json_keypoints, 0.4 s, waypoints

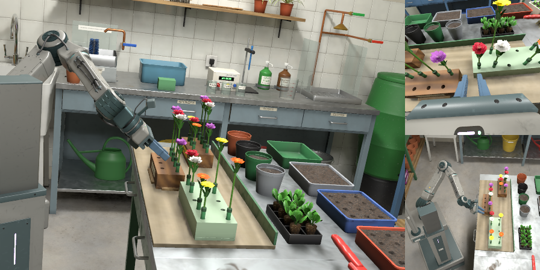R -221 -445 149, -38 -67 -64, -87 50 -1, 22. Base. Camera -1358 470 637, 70 -66 -27, -65 -75 13
{"arm": {"points": [-175.9, -364.4, 225.1, -203.3, -455.3, 148.8, -239.4, -434.7, 148.6]}, "base": [0.0, 0.0, 0.000]}

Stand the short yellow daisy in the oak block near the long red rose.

{"arm": {"points": [-314.6, -306.3, 216.5, -342.0, -397.1, 140.1, -378.2, -376.5, 139.9]}}
